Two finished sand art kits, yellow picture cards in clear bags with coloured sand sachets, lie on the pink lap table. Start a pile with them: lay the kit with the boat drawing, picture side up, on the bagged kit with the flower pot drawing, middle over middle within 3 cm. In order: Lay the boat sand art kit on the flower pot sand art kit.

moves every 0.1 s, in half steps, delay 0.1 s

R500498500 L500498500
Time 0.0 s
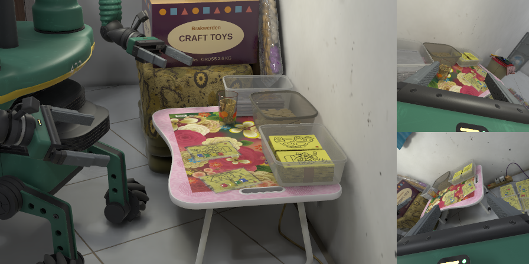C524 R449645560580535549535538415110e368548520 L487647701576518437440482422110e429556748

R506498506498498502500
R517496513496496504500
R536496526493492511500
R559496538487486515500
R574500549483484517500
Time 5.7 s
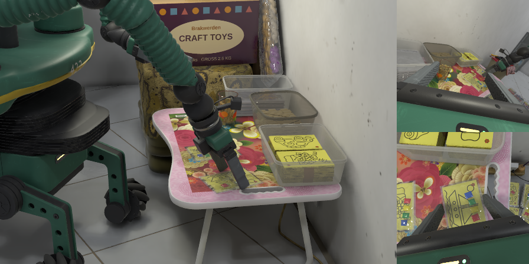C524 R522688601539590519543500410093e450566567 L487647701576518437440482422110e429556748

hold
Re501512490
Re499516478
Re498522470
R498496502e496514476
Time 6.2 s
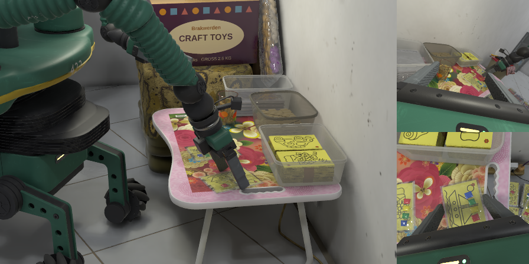C524 R522688601539590519543500410093e450567565 L487647701576518437440482422110e429556748

R498484506500502500500e495498488
R496466522e497476512
R489450545500504500500e497454538
R483450571500506500500e498448562
R480462588500508500500e501458578
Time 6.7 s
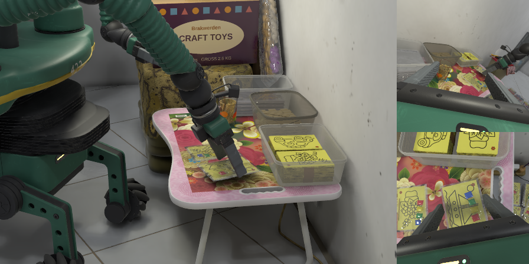C524 R521681608539590518541500409093e449564565 L487647701576518437440482422110e429556748

R477476598500508500500e502472586
R475488602498508500500
R477498598498508500500
R480510592500508500500
R483518573502506500500
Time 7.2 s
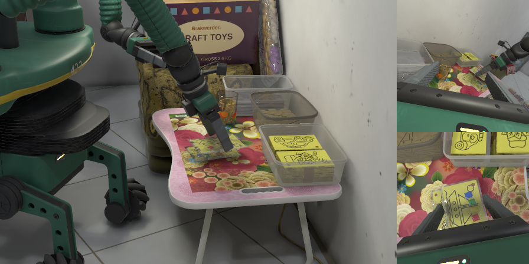C524 R515678634540590514534500406093e449557587 L487647701576518437440482422110e429556747

R487520547
R496512522500502498500
R497504508
hold
hold
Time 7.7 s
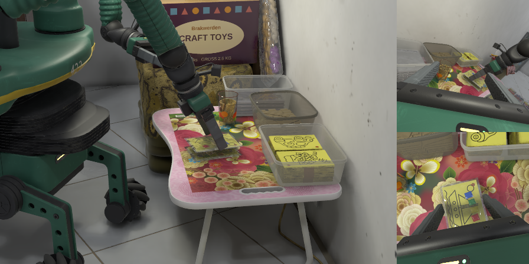C524 R513682643541590513531500405093e450560597 L487647701576518437440482422110e429556747

hold
R500502500
R500508500
R500516498
R500518498
R498514500
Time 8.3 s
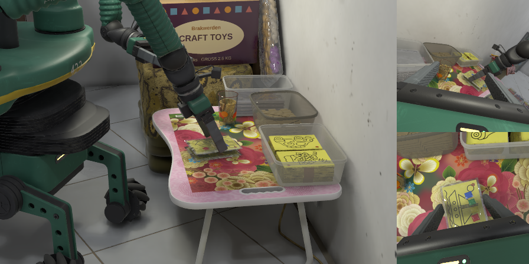C524 R513684643541590513531500405093e450562598 L487647701576518437440482422110e429556747

R498508500
hold
hold
hold
R498498500500500500517
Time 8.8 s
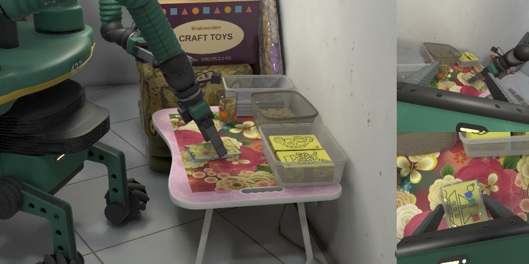C524 R513686643541590513531500405093e451564598 L487647701576518437440482422110e429556747

hold
hold
R500496500
R500488500
R498476498
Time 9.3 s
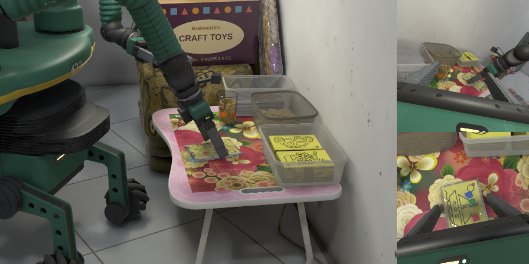C524 R513686643541590513531500405110e451564598 L487647701576518437440482422110e429556747

R492454497
R484428495
R475412492
R467410490
R467424488
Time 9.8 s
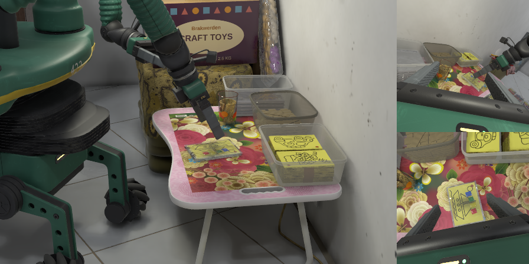C524 R509670642541590513531500405110e446553595 L487647701576518437440482422110e429556748

R475448490
R486470495
hold
R496496498
hold
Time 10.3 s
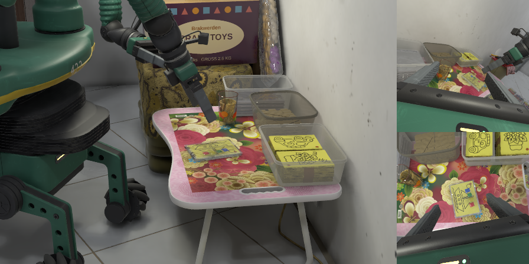C524 R505661640541590513531500405110e441543591 L487647701576518437440482422110e429556748

hold
hold
hold
hold
hold
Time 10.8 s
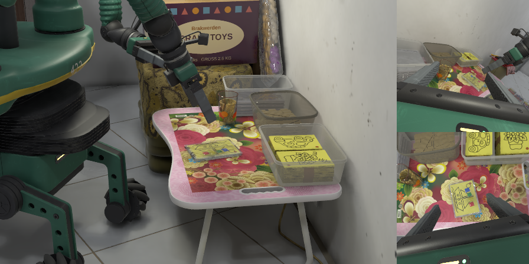C524 R505661640541590513531500405110e441543590 L487647701576518437440482422110e429556747

hold
hold
hold
hold
hold
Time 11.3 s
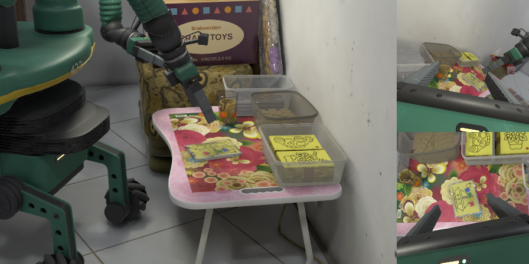C524 R505661640541590513531500405110e441543590 L487647701576518437440482422110e429556747

done
